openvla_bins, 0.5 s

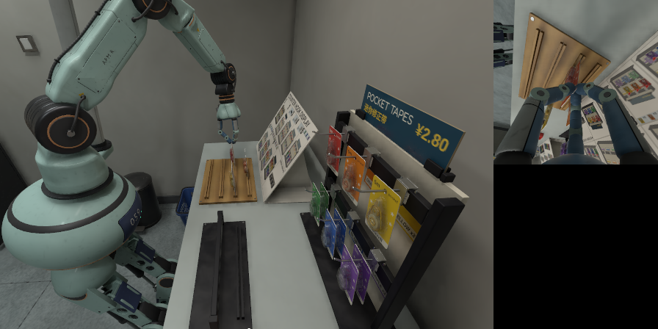R -58 -99 965, 11 93 34, 99 -11 -1, 0, tips 0 -10 146, 6 4 146, -6 4 146. Base. Camera 530, -2 -85 -53

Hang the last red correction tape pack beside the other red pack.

127 115 120 128 128 128 8 128 131 126 124 125 124 132 126 125 128 128 128
